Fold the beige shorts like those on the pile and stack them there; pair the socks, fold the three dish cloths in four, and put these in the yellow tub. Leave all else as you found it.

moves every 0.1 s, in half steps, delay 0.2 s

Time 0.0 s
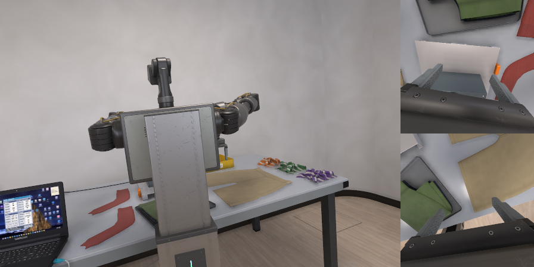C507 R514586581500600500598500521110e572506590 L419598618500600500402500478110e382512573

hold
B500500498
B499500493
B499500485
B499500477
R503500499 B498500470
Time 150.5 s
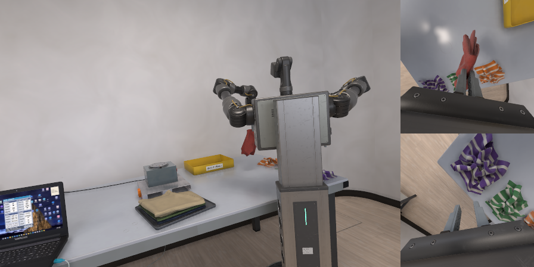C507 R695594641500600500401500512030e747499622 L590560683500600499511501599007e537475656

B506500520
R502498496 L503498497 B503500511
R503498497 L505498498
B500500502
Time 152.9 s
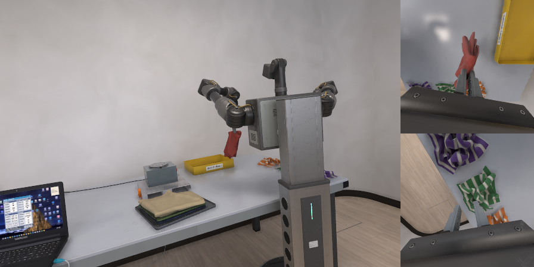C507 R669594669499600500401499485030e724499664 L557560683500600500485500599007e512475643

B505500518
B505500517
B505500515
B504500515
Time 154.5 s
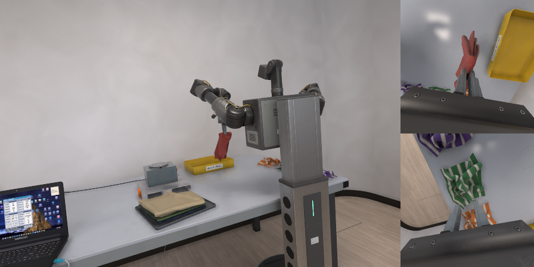C507 R652594682499600500404500472030e707499684 L539560680500600500471501596007e501475634

hold
hold
hold
hold
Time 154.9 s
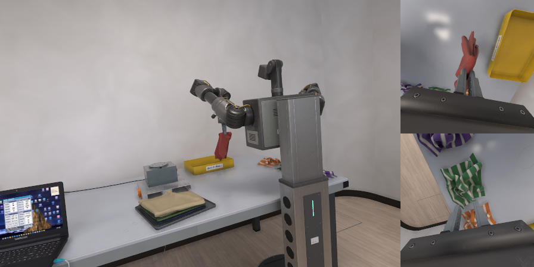C507 R652594682499600500404499472030e707499685 L539560680500600500471500596007e500475634

hold
hold
hold
hold
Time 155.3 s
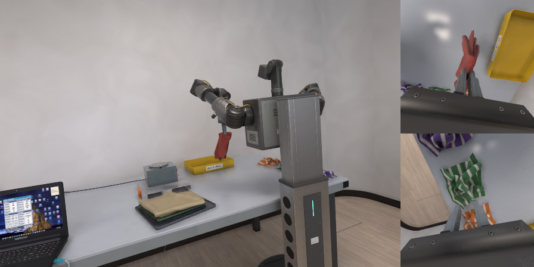C507 R652594682499600500404499472030e707499685 L539560680500600500471500596007e501475634

hold
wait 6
L485500508504500502500
L467500518509498504500
L449500529514498504500
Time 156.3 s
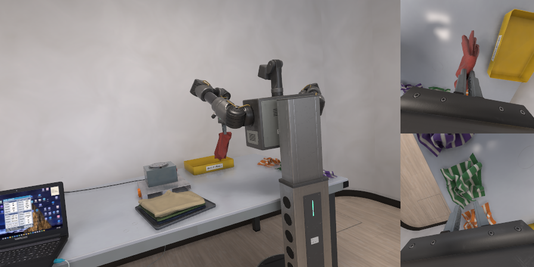C507 R652594682499600500404499472030e707499685 L539560680500600500471500596007e501475634

L439500536517498506500
L433498540519498507500
L435498540519496507500
L438498544520496505500
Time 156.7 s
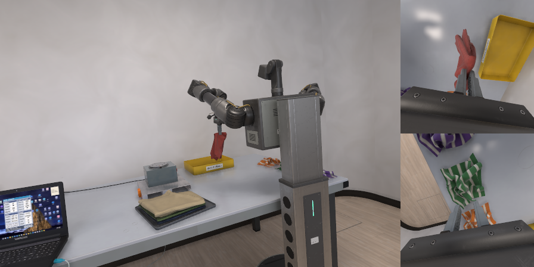C507 R652594682499600500404499472030e707499685 L529560686497600509471490595007e497475632

L440500545521498507500
L442502544521498507500e481506489
L443500546521498507500
L448498546519496507500
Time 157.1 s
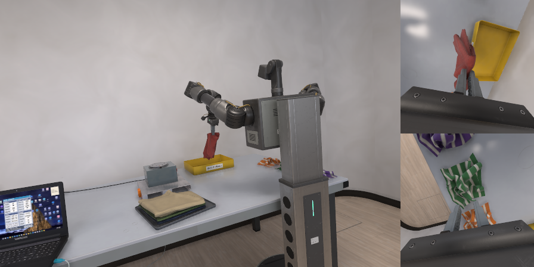C507 R652594682499600500404499472030e707499685 L515560696492597524470475592007e490477628

L449500547519498507500
L454500547519498507500
L455500550521498507500
L461498550521496507500
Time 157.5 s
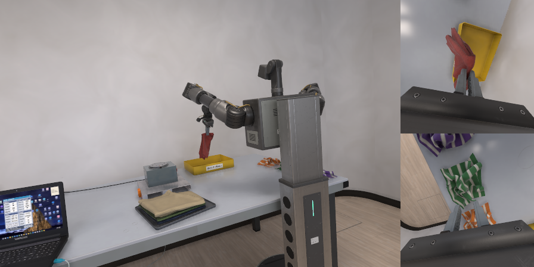C507 R652594682499600500404499472030e707499685 L505560704488593534470463588006e488479628

L464500549519496507500
L469500552519498507500
L472502555521500507500
L475506554519500507500e494532513
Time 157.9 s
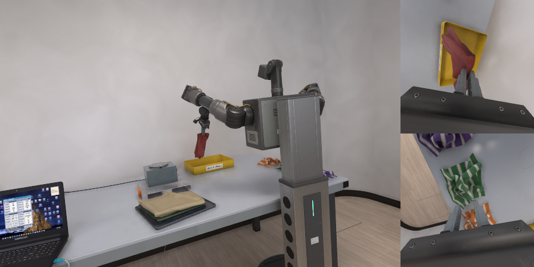C507 R652594682499600500404499472030e707499685 L497560714482587546470451582006e486483628

L475508554519500507500
L474514556519500507500
L476518557519500507500
L477522555519500507500
